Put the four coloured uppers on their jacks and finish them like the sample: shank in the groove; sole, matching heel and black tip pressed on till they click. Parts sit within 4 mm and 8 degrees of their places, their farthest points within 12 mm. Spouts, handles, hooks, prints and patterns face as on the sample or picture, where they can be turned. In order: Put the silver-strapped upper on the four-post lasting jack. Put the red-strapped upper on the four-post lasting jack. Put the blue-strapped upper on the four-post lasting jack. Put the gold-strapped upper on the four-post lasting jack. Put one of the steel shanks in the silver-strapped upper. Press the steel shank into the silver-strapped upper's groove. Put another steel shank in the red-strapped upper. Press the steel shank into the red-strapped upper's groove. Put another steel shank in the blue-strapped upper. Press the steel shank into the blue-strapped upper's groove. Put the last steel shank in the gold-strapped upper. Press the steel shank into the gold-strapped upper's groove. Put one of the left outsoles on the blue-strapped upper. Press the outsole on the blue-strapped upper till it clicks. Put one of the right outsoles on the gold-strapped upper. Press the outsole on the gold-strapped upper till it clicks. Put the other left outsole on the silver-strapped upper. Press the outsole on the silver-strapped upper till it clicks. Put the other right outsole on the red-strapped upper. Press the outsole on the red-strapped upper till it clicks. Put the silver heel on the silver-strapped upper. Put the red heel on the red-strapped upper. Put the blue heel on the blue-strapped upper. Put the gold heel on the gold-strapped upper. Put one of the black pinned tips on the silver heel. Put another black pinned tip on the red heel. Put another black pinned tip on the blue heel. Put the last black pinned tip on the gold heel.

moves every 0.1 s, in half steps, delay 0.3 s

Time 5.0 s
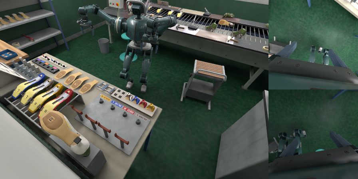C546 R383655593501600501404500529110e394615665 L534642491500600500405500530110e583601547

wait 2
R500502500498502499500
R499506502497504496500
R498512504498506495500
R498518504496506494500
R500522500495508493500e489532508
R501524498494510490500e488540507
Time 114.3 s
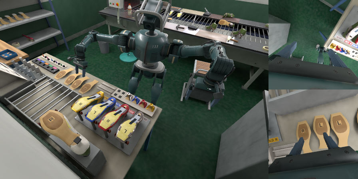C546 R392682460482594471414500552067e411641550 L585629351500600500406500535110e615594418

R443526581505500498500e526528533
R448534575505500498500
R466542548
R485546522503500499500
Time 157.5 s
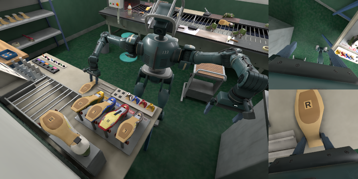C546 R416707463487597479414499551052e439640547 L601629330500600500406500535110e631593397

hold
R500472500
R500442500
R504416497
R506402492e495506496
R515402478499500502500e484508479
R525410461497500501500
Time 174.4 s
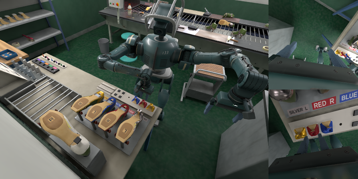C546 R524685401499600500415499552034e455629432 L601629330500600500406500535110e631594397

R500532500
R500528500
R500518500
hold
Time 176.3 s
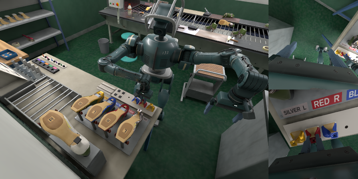C546 R523694401499600500415499552018e455635432 L601630330500600500406500535110e631594397

R449428464495500502500
R437432456494500504500
R431438454493500505500
R429440454493500505500
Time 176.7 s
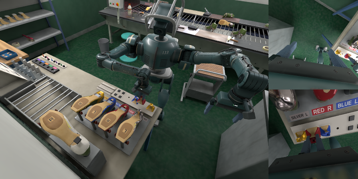C546 R518680397498600498415499552018e453627434 L601630330500600500406500535110e631594397

R427440454493500505500
R425444453493500505500
R431454455493500505500
R455490469e493492510
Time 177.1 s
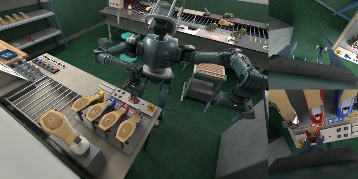C546 R503666387495600493415499552018e449621438 L601630330500600500406500535110e631594397

R478526485
R492528494
hold
hold
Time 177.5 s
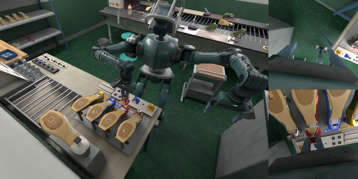C546 R490661379492599490415498552018e446618441 L601630330500600500406501535110e631594397

hold
R502518501
R502536501
R500540500
R500534500
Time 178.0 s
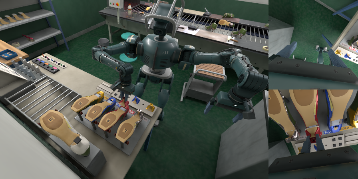C546 R490663379492599490415498552018e446619442 L601629330500600500406500535110e631594397

R500528500
R500526500
R500526500
R500526500
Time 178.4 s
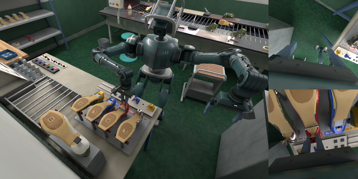C546 R490671379492599490415498552018e445623441 L601629330500600500406500535110e631594397

R500518500
hold
hold
R500526500
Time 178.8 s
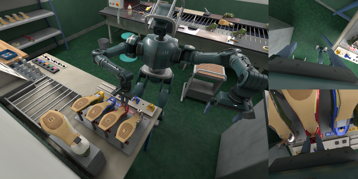C546 R490675379492599489415499552018e445625441 L601629330500600500406500535110e631594397

R500532500
R499536502
R499540502
R499542502
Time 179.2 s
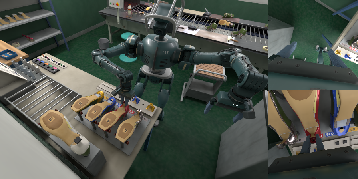C546 R490675379492599489415499552018e445625441 L601629330500600500406500535110e631594397

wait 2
R499532502503498499516
R499522502e500498500
R500504500500500500500e499494502
R502476501e499490502
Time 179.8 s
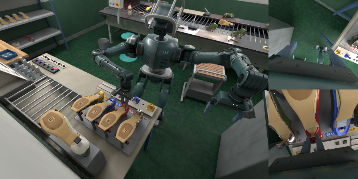C546 R490675379492599488415499552018e444626441 L602629330500600500406500535110e631594397

R502484501e499492502
hold
hold
R500498500
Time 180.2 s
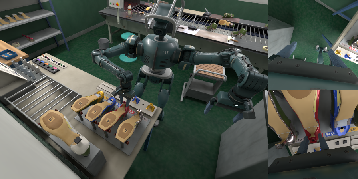C546 R490675379492599489414499552034e444625442 L601629330500600500406500535110e631594397

R500494500
R500476500
R502456505
R516454526503500499500
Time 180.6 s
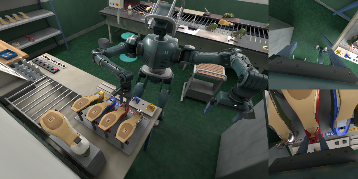C546 R490675379492599489414499552034e444624442 L601629330500600500406501535110e631594397

R531468551506500496500
R539498566507500495500
R545526573507500495500
R548540576509500495500e494514504
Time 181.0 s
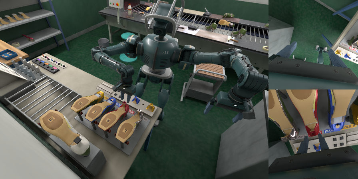C546 R492667383493599490414499552034e445621442 L601629330500600500406500535110e631594397

R548540574509500495500e497510501
R545546573509500495500
R540552564509500495500
R524552538
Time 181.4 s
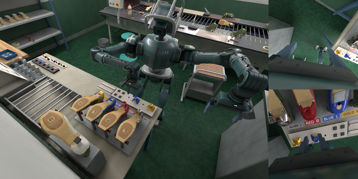C546 R502672399496600496414499552034e443623444 L601630330500600500406500535110e631594397

R510546516
R503528504
R500510500
hold
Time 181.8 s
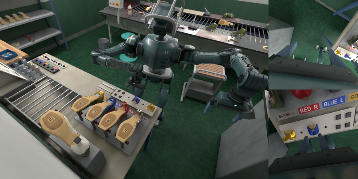C546 R509683410498600500414499552034e442627443 L601629330500600500406500535110e631594397

hold
R500516500
R501532498
R501538498
R499534497
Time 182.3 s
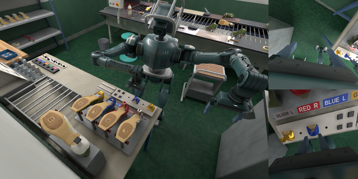C546 R510685410499600500414499552034e442629443 L601629330500600500406500535110e631594397

R500532500
R500528500
R500518500
hold
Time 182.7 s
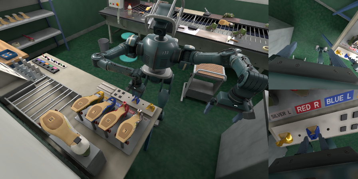C546 R510692410499600500414499551034e443633443 L601629330500600500406500535110e631594397

hold
hold
R500500500500500500466
hold
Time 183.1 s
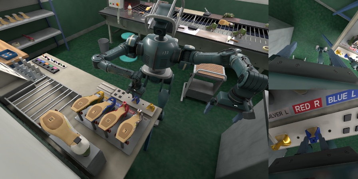C546 R510696410499600500414499551034e443636443 L601629330500600500406500535110e631594397

hold
hold
hold
hold
hold
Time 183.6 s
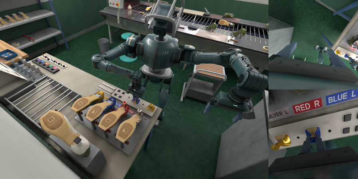C546 R510696410499600500414499551019e443636443 L601629330500600500406500535110e631594397

hold
R498484499
R495466496
R489444490e495462506
R478426485e489456513
R454422480496500503500
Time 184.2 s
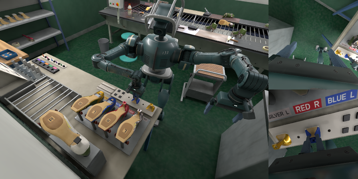C546 R509694410499600500414499551018e442635443 L601630330500600500406500535110e631594397

R430430475494500504500
R415438470494500504500
R409442467494500504500
R409442467493502505500
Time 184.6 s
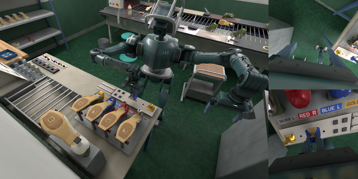C546 R502679406498600498414499551018e440627446 L601629330500600500406500535110e631594397

R411444468493502505500
R411444468493500505500
R415454470494500504500
R439492479495500502500e490494520
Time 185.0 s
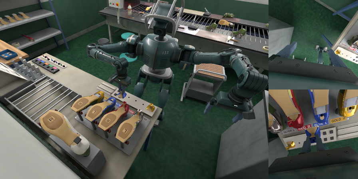C546 R482666399495600494415499552018e433623455 L601629330500600500406500535110e631594397

R469528490496500503500
R489528495
hold
R500502500
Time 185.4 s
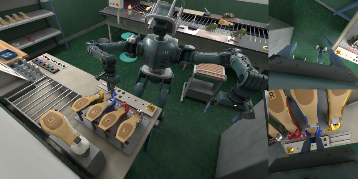C546 R467661394493599490415499552018e430620461 L601630330500600500406500535110e631594397

hold
R500504500
R500518500
R500534500
R500538500
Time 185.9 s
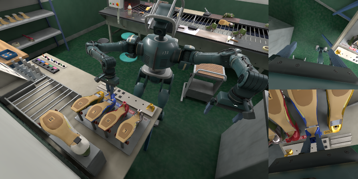C546 R466663393492599489415499552018e430622462 L601629330500600500406500535110e631594397

R501534498
R500528500
R500524500
R500524500
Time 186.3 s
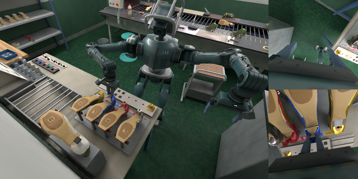C546 R466670393492599489415499552018e429624462 L601629330500600500406500535110e631594397

R502526501
R502518501
hold
hold
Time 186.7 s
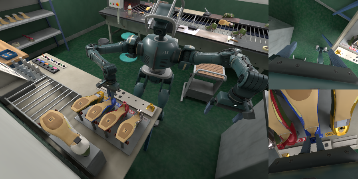C546 R466675393492599489415499552018e429627462 L601629330500600500406500535110e631594397

R500524500
R499530502
R499536502
R499542502
hold
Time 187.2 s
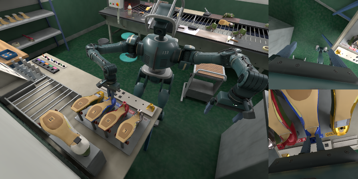C546 R466675393492599488415499552018e429627462 L601629330500600500406500535110e631594397

hold
R499532502504500497516
R499522502
R498504499
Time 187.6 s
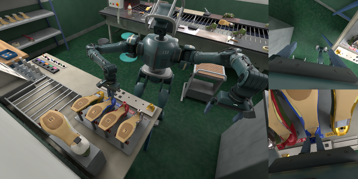C546 R466675393492599488415499552018e429627462 L602629330500600500406500535110e631594397

R502476501
R502482501
hold
hold
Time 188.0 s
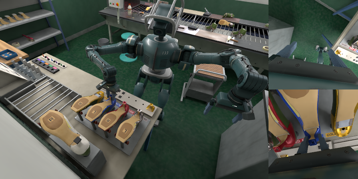C546 R466677394493599490415499552034e429628462 L601630330501600500406501535110e631594397

hold
R500474500
R504450500e507470495
R530446501503500499500e511470486
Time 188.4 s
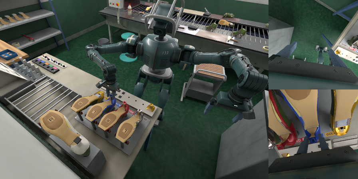C546 R466675394493599489415500552034e429628462 L601629330500600500406501535110e631594397

R559458502e522476468
R580486499504500497500e531484455
R592510498504500497500
R598520500505500498500
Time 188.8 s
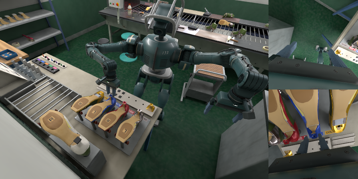C546 R469667394493599490415500552034e430623461 L601629330501600500406501535110e631594397

R598522500505500498500
R598522499504500497500
R598522499504500497500
R596522500504500495500
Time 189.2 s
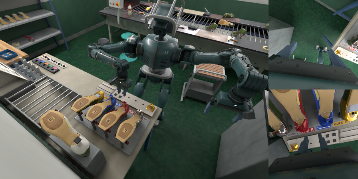C546 R488667394494600493415499552034e438621450 L601629330501600500406501535110e631594397

R596522500
R596522500504500497500e567502453
R596522500504498497500e570502456
R592528498504498497500e567510462
